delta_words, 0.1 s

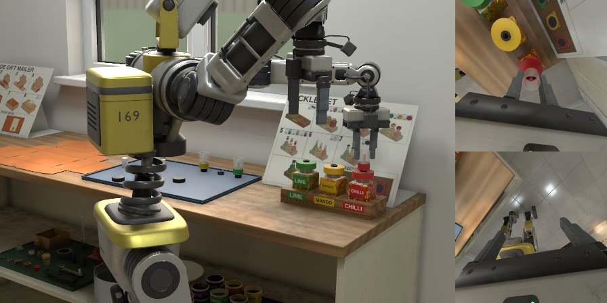R 165 247 1421, 0 100 0, 37 0 -93, 110. L 360 416 1776, 1 100 0, 99 -1 14, 31. Base. Camera 1427, 0 23 97, 100 -1 0

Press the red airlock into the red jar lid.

R right 1 L right 1 down 15 away 1 close 9 B500500500
